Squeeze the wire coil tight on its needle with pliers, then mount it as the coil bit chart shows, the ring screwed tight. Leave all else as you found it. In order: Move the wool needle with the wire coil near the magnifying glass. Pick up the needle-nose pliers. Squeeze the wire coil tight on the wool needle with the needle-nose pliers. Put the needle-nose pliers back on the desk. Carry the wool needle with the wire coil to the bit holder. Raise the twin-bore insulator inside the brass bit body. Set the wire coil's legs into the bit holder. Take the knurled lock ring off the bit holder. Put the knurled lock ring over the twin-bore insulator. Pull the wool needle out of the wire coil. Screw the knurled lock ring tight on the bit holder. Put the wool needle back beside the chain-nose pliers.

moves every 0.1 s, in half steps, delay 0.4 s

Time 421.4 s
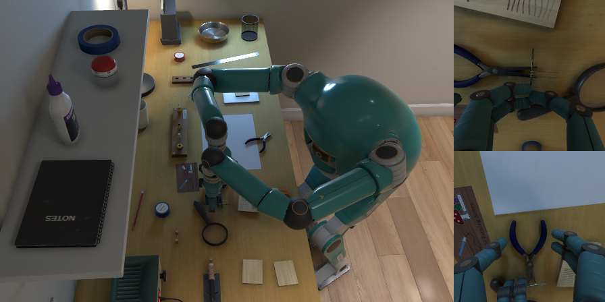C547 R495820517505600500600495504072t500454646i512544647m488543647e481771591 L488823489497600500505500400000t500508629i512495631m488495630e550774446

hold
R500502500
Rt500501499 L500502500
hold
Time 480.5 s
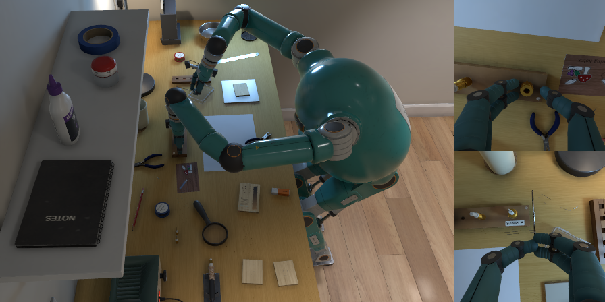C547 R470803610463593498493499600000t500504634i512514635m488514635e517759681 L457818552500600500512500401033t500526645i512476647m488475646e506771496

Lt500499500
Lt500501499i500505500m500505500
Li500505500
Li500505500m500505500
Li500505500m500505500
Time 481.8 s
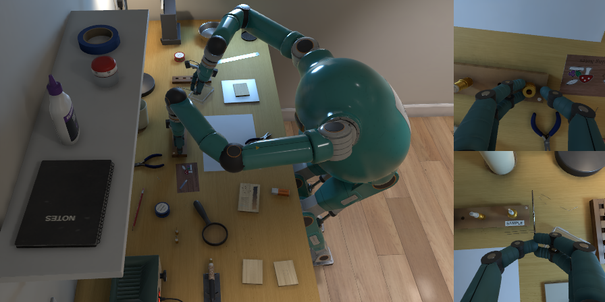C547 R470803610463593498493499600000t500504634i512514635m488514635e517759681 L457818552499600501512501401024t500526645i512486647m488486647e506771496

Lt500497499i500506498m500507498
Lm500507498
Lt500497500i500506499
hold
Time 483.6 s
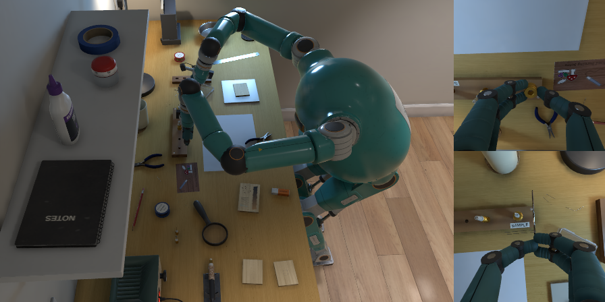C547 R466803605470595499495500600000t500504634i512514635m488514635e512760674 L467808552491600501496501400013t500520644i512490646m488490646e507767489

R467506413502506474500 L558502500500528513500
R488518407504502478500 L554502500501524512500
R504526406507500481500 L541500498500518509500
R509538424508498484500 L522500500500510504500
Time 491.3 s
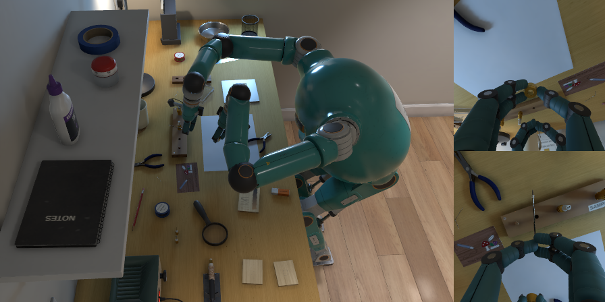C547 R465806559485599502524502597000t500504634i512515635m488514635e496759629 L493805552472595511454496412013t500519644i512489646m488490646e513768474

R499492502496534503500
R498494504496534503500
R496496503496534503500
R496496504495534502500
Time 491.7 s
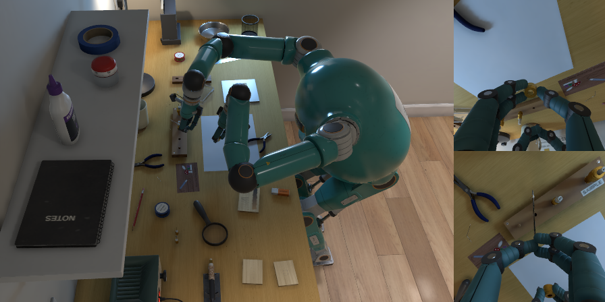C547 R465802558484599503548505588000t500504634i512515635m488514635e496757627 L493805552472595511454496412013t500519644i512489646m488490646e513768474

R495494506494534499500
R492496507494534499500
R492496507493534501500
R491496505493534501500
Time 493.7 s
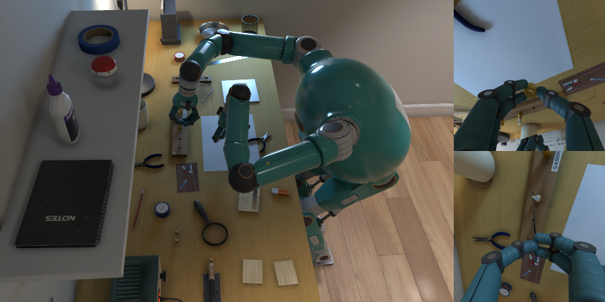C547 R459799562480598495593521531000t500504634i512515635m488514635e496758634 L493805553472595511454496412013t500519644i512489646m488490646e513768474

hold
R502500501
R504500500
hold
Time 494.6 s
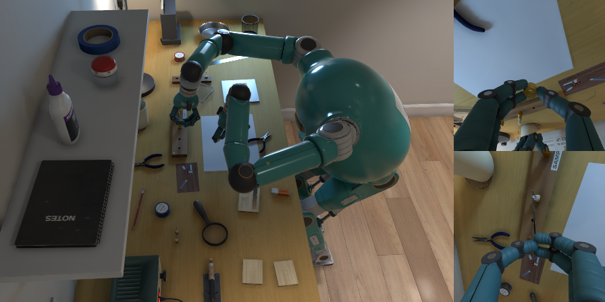C547 R460800562480598495593521531000t500504634i512515635m488514635e497758634 L493805552472595511454496412013t500519644i512489646m488489647e513768474

hold
hold
Li500504499m500506498
hold
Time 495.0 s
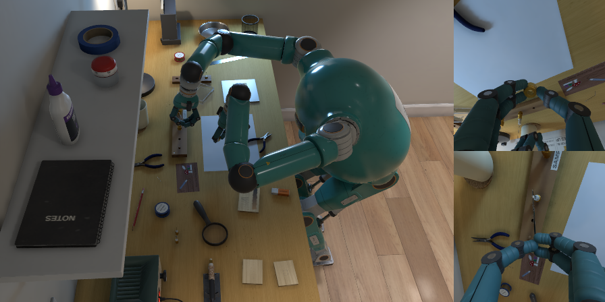C547 R460800562480598495593521531000t500504634i512515635m488514635e497759634 L493805553472595511454496412013t500519644i512489646m488489647e513768474

hold
R497498501496500500500
R495498502494500499500
R493502501
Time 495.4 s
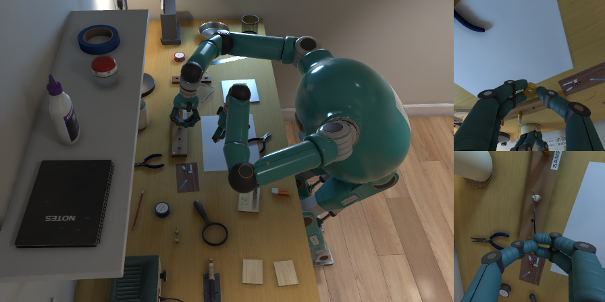C547 R460801562480598495593521531000t500504634i512515635m488514635e496759634 L493805553472595511454496412013t500519644i512489646m488489647e513768474

R494504499
R498506499
R500506500
R500510500
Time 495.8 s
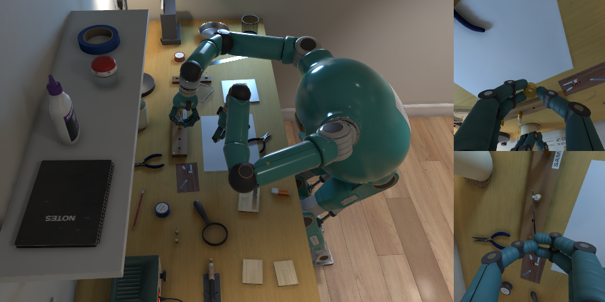C547 R459801563480598492593522530000t500504634i512515635m488514635e497759635 L493805553472595511454496412013t500519644i512489647m488489647e513768474

R500512500
R500516500
R500516500
R500518500
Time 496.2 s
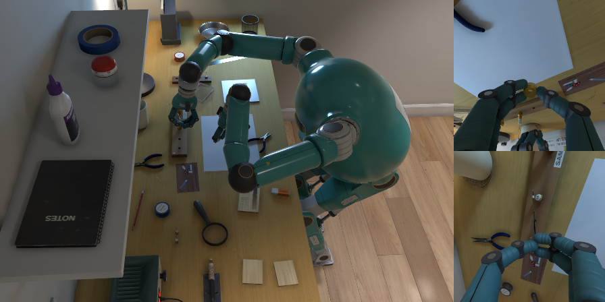C547 R458802562480598492593522530000t500504634i512515635m488514635e497760635 L493805553472595511454496412013t500519644i512489647m488489647e513768474

R500516500
R500514500 Lm500507497
R500512500
R500510500
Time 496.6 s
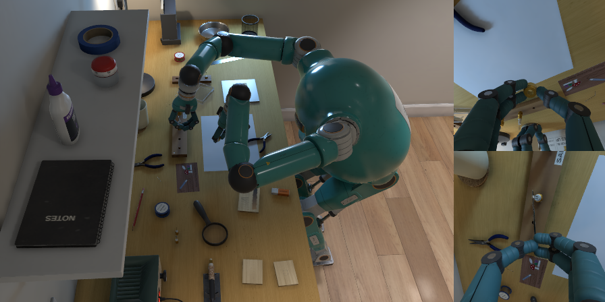C547 R458805562480598492593522530000t500504634i512515635m488514635e496762636 L493805553472595511454496412013t500519644i512489647m488489647e513768474

R500506500
hold
hold
R500500496
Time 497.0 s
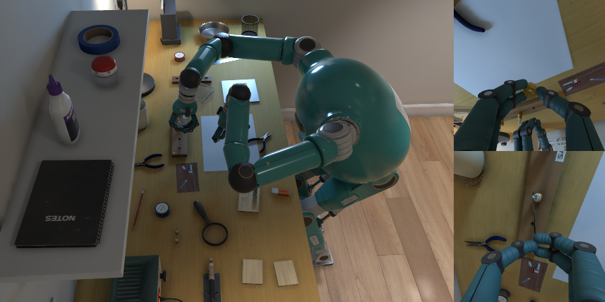C547 R458808562480598492593521530000t500504634i512515635m488514635e496763636 L493805553472595511454496412013t500519644i512489647m488489647e513768474

R501500494
R503500490
R504500488
R504500487
R505496485
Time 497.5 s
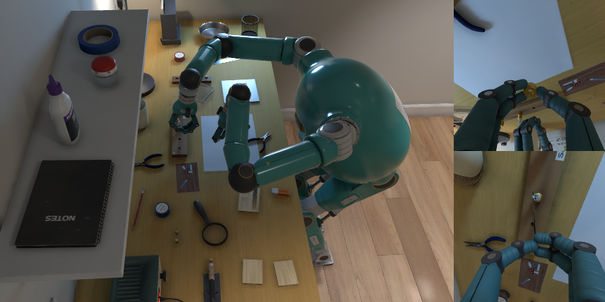C547 R459809562480598492593521530000t500504634i512515635m488514635e496764636 L493805553472595511454496412013t500519644i512489647m488489647e513768474

R506482487500498500500
R507466495502494501500
R510466516505482503500
R511476537509472504500
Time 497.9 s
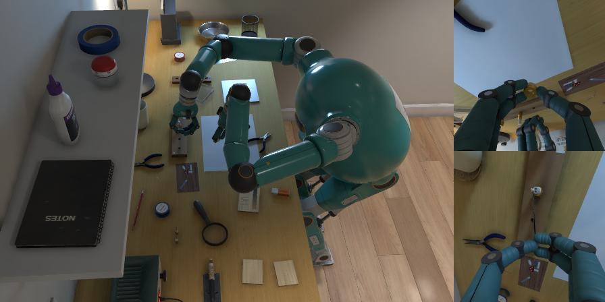C547 R459809560480598492593522530000t500504634i512515635m488514635e496764634 L493805553472595511454496412013t500519644i512489647m488489647e513768474

R509486549511468505500
R508490551513466506500
R509492549513466506500
R509492549513466506500 L497500501500498500500
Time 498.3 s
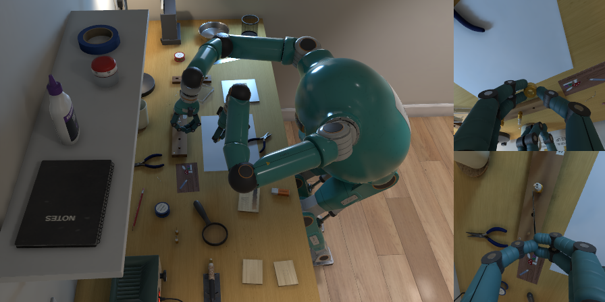C547 R461803559479598493591522536000t500504634i512515635m488514635e496761633 L493805552472595511454496412013t500519644i512489647m488489647e513768474

R511494550513466506500 L486496511500490496500
R511496550511466505500 L469490523500482491500
R508498551511466505500 L455488532501474489500
R508500551513466506500 L448486537501468489500
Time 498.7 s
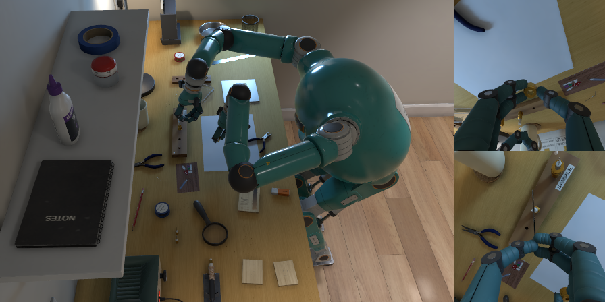C547 R463801570477597495578522559000t500504634i512515635m488514635e498759643 L493805553472595511454496412013t500519644i512489647m488489647e513768474

R509502549513466506500 L446486538501466489500
R509504549511466505500 L445486540502468487500e483472556
R510504552511468505500 L445486540502468487500e487460558
R510504552513468506500 L446484538502466487500e489466564
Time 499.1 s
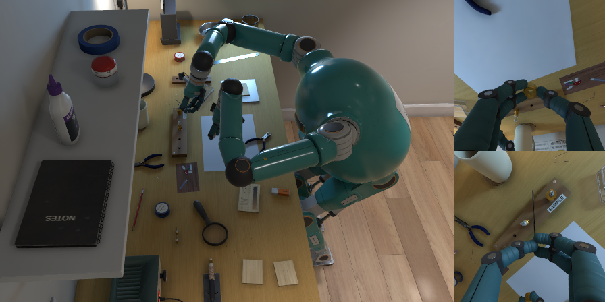C547 R465800581473596497559519578000t500504634i512515635m488514635e501758653 L488804557476597508464498407013t500519644i512489647m488489647e510767481

R511504550513466506500 L446486538501466489500
R511508550513466504500 L446492538501468489500
R509506549511466505500 L447496536501468489500
R509508549511466505500 L449500535501468489500
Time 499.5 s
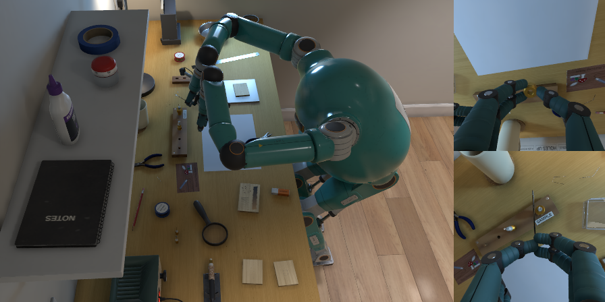C547 R467800591469595498537514592000t500504634i512515635m488514635e505757664 L476801565484599503488501401013t500519644i512489647m488489647e506762494

R508508546511470505500 L455502532501474489500
R507508539509474504500 L463504524502480492500
R505504522505484503500 L471502517500484496500
L478502514501486498500
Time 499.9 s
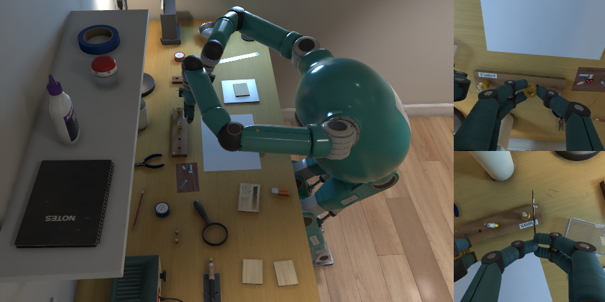C547 R469802602466594498512506599000t500504634i512515635m488514635e512757674 L465799572493600500513501401013t500519644i512489647m488489647e505758509

hold
L496502503500498500500
hold
hold
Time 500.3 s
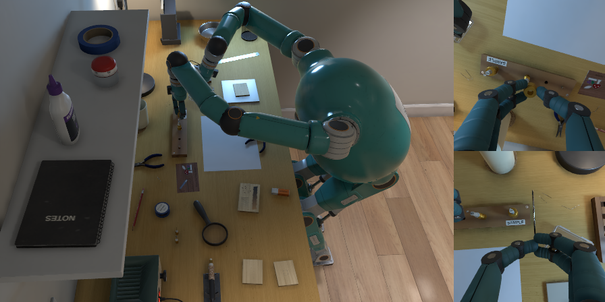C547 R471803610463593497493500600000t500504634i512515635m488514635e518756682 L457800578500600500530500404013t500519644i512489647m488489647e506756524

L498506499
L496516498
L496524498
L498528499
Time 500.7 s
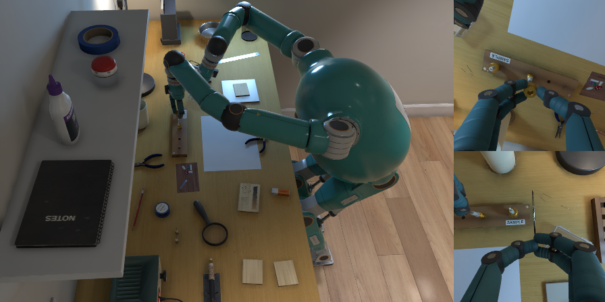C547 R471803610463593497493500600000t500504634i512515635m488514635e518756682 L456800579500600500533500406013t500519644i512489647m488489647e507755527

L500526500
L500520500
L500512500
hold
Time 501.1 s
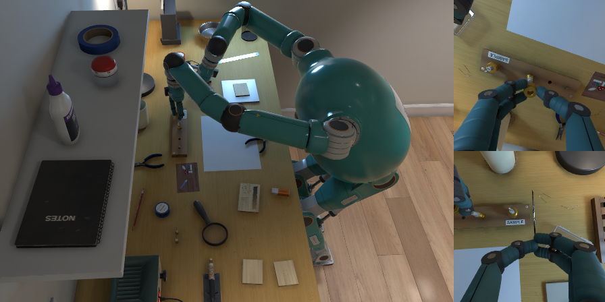C547 R471803610463593497493500600000t500504634i512515635m488514635e518756682 L455803579500600500533500406013t500519644i512489647m488489647e507757526

hold
hold
L500502500
L500506500
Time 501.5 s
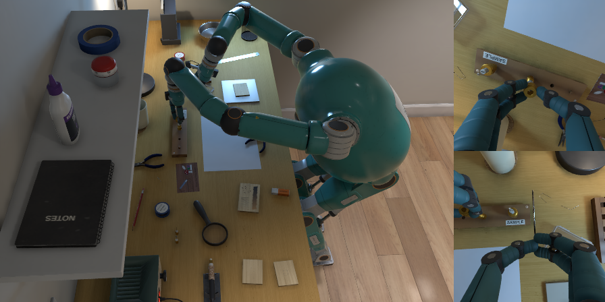C547 R471803610463593497493500600000t500504634i512515635m488514635e518756682 L455807579500600500533500405013t500519644i512489647m488489647e506760526

L498510499
L498510499
L500510500
L502510501
L500508500
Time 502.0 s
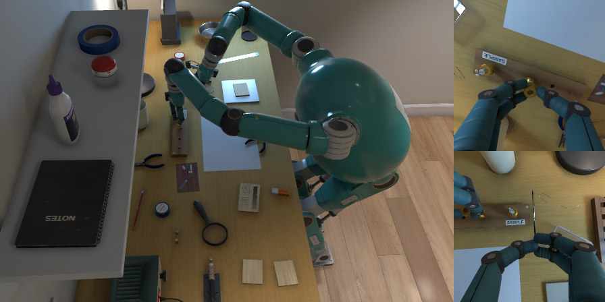C547 R471803610463593497493500600000t500504634i512515635m488514635e518756682 L455808579500600500533500405013t500519644i512489647m488489647e506760526

hold
hold
hold
L502500501
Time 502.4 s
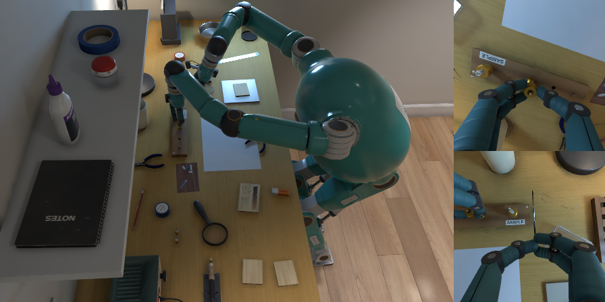C547 R471803610463593497493500600000t500504634i512515635m488514635e518756682 L455810579500600500533500405013t500519644i512489647m488489647e506761525

L504500502
L504502502
L502504501
L500504500
L500504500
L500506500
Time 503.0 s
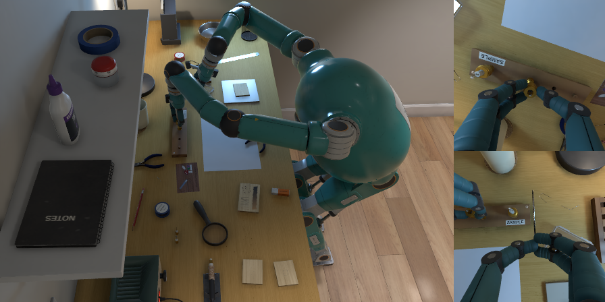C547 R471803610463593497493500600000t500504634i512515635m488514635e518756682 L455811579500600500533500405013t500519644i512489647m488489647e506762525

L500500500
hold
hold
hold
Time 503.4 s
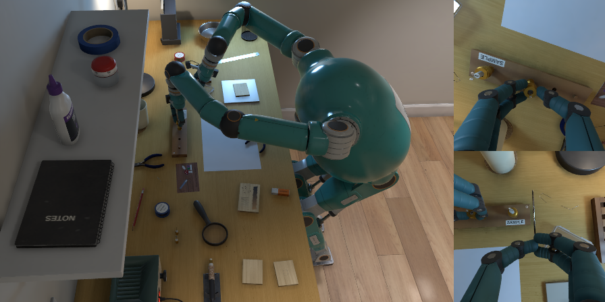C547 R471803610463593497493500600000t500504634i512515635m488514635e518756682 L455811579500600500533500405013t500519644i512489647m488490647e506762525

hold
hold
hold
L498498499
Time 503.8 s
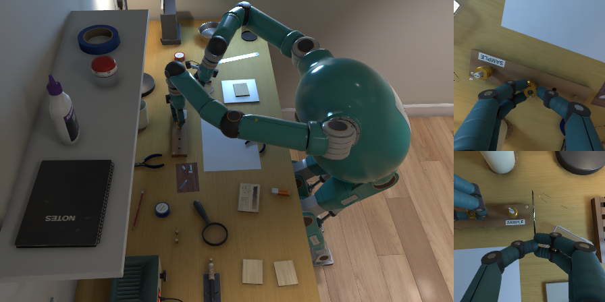C547 R471803610463593497493500600000t500504634i512515635m488514635e518756682 L455811579500600500533500405013t500519644i512489647m488490647e506762525

L498496499
L500498500
L500502500
L500506500
L500508500
L500506500t500494498i500505498
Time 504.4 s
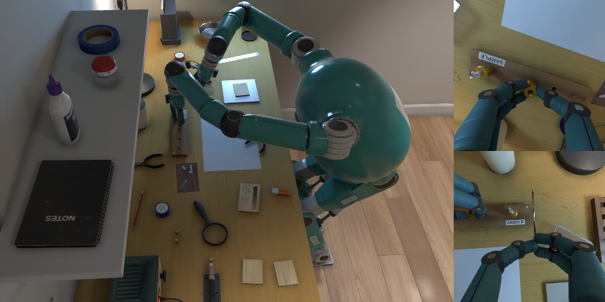C547 R471803610463593497493500600000t500504634i512515635m488514635e518756682 L455811579500600500533500405013t500519644i512489647m488490647e506762525

L500506500
L500506500
L500506500
L500506500
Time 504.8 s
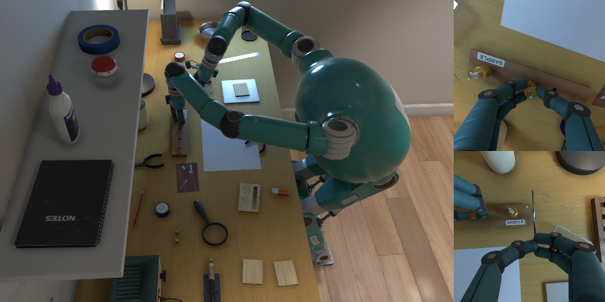C547 R471803610463593497493500600000t500504634i512515635m488514635e518756682 L455812579500600500533500405013t500519644i512489647m488490647e506762525

L500506500
hold
L500500500
hold
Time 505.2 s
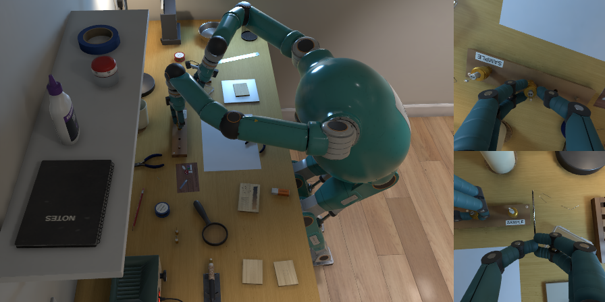C547 R471803610463593497493500600000t500504634i512515635m488514635e518756682 L455813579500600500533500405013t500519644i512489646m488490647e506763525

hold
hold
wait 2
L501500498500546500500t500493498i500505498m500507497
L503500499500590500500t500492498i500506498m500508497
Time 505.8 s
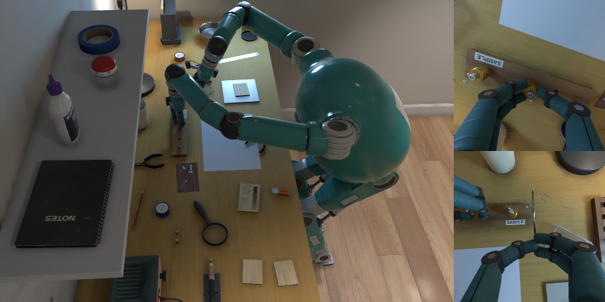C547 R471803610463593497493500600000t500504634i512515635m488514635e518756682 L455814579500600500533500405013t500519644i512490646m488490647e506763525

L503500499500606500500t500492497
L503500499499610502500
L501500498499612502500
L501500498500610500500
L501500498500610500500
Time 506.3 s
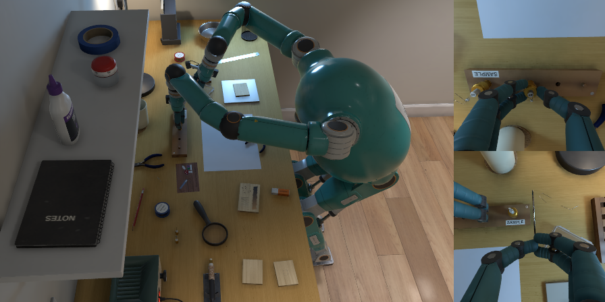C547 R471803610463593497493500600000t500504634i512515635m488514635e518756682 L456814579500600500492500400012t500519645i512490646m488490647e506763524

L502500496499610502500
L500500496499610502500
L499502497499610502500
L499502497499610502500
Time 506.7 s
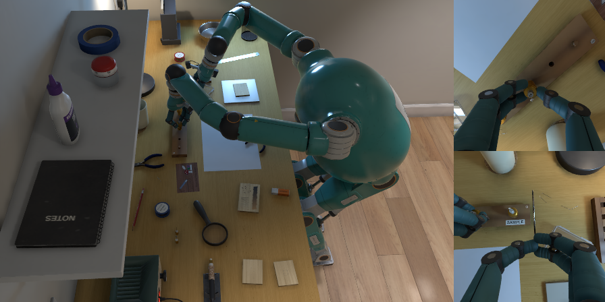C547 R471803610463593497493500600000t500504634i512515635m488514635e518756682 L456814579500600500422501438012t500519644i512490646m488490647e506763524

L499500497498610499500
L499500497498610499500
L498502499500610500500
L496502498501610503500
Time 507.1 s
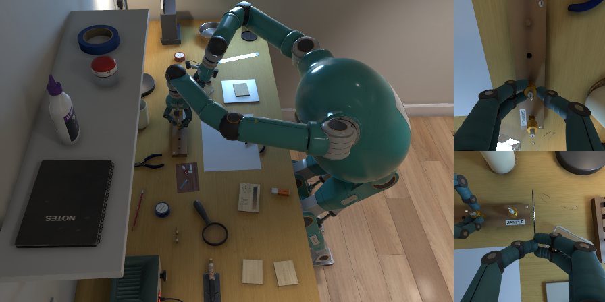C547 R471803610463593497493500600000t500504634i512515635m488514635e518756682 L456814578500600500401500514012t500519644i512490646m488490647e506762523

L496502498499610502500
L498502499499610502500
L497502501500610500500
L497502501500610500500
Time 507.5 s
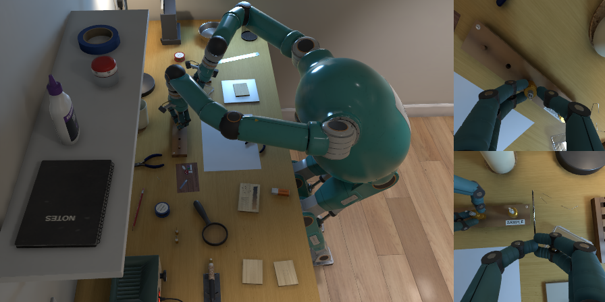C547 R471803610463593497493500600000t500504634i512515635m488514635e518756682 L456814578500600500442500581012t500519644i512490646m488490647e506762523

L497500501499610502500
L497500501499610502500
L499502502500610500500
L499502502500610500500
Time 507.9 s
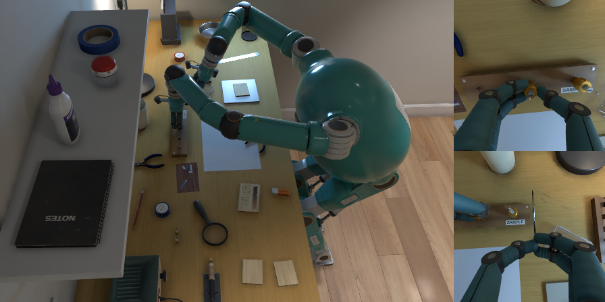C547 R471803610463593497493500600000t500504634i512515635m488514635e518756682 L455814578500600500519500598012t500519644i512490646m488490647e506761523

L499502502499610502500
L501502503499610502500
L501500503500610500500
L501502503500610500500
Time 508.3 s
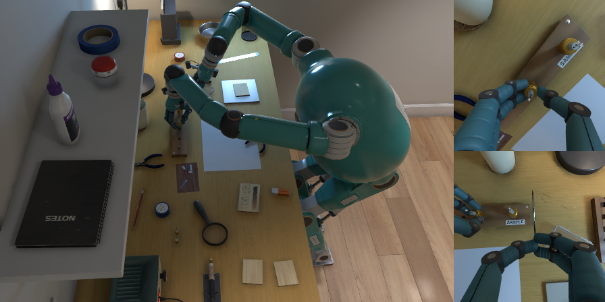C547 R471803610463593497493500600000t500504634i512515635m488514635e518756682 L455814578500600500584500554012t500519644i512490646m488490647e506761524

L501502503500602500500
L502500501500566500500
L500500500
L500502500500504500500
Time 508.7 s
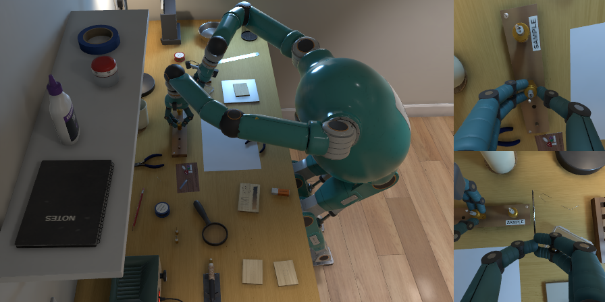C547 R471803610463593497493500600000t500504634i512515635m488514635e518756682 L455814579500600500597500476012t500519644i512490646m488490647e506761524

hold
Lt500494498i500504498m500506498
Lt500498499i500501499m500502499
Lt500501500i500499500m500499500
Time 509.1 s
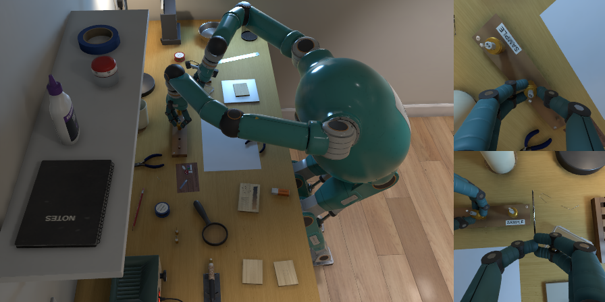C547 R471803610463593497493500600000t500504634i512515635m488514635e518756682 L455814579500600500580500441012t500519644i512490646m488490647e506761524

Lt500502500i500498500m500498500
Lt500502500i500498500m500498500
Lt500502500
L500500500500492500500t500501500i500499500m500499500
L498500499500454500500t500498500
L498498499500414500500t500496500
L499498497500394500500t500495500i500499500m500499500
L499500497500390500500t500497500i500496500m500497500
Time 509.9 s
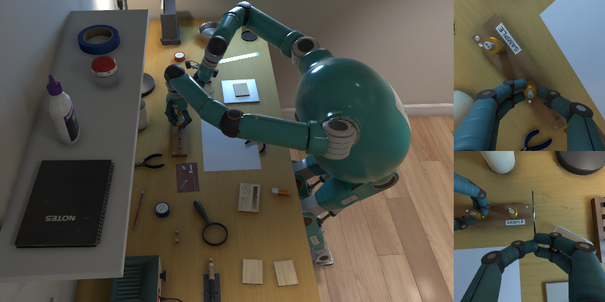C547 R471803610463593497493500600000t500504634i512515635m488514635e518756682 L455814579500600500581500441018t500522644i512487646m488487647e506761524

L499500497501390498500t500497500m500497500
L499500497501388498500
L499500497500388500500
L499500497500390500500
